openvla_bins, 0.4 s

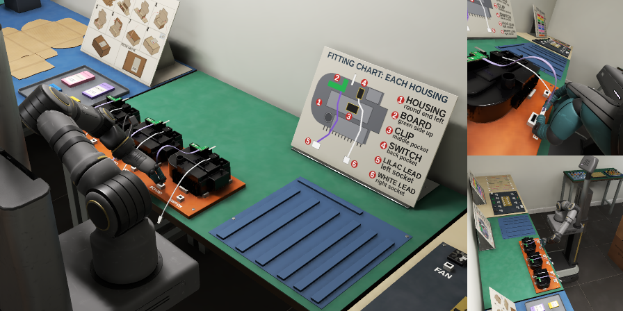R -197 66 1805, 32 63 71, 68 37 -64, 5, tips 15 26 91, 16 49 92, 5 38 53. Base. Camera 1079, -1 -84 -55

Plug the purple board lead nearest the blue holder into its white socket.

130 129 131 129 129 128 0 128 128 128 128 128 128 128 128 128 128 128 128
